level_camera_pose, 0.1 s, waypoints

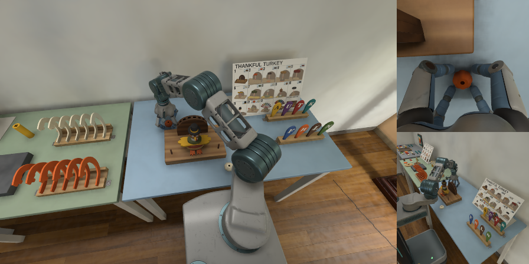R -172 720 586, 0 100 0, -76 0 65, 58, tips 0 -38 157, 38 0 158, 0 39 158, -38 0 158. Base. Head -7 54. Camera 742, 0 81 59, 100 0 0
R457680397500600500424500565058t500500500i500500500m500500500r500500500 B500500500 E500500

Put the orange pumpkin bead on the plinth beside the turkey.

R457680397499600500424499564048t500505500i494500500m500495500r505500500 E501499
